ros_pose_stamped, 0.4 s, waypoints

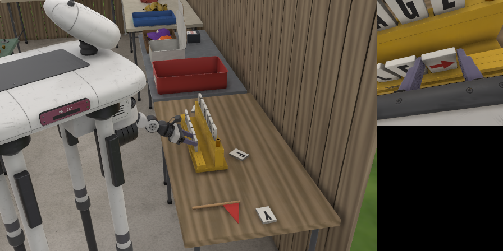R 701 141 94, 75 -43 -50, -51 -86 -2, 58. Base. Camera -350 -1081 1120, 55 66 -51, 76 -65 -2
pose: {position: {x: 0.7013, y: 0.1408, z: 0.0935}, orientation: {x: 0.836, y: -0.231, z: 0.482, w: 0.124}}
gripper: {position: 0.0579}
base: {forward: 0.0000, left: 0.0000, turn_left: 0.000}

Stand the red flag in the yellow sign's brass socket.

pose: {position: {x: 0.6700, y: 0.1309, z: 0.1125}, orientation: {x: 0.860, y: -0.240, z: 0.435, w: 0.116}}
base: {forward: 0.0001, left: 0.0000, turn_left: 0.000}
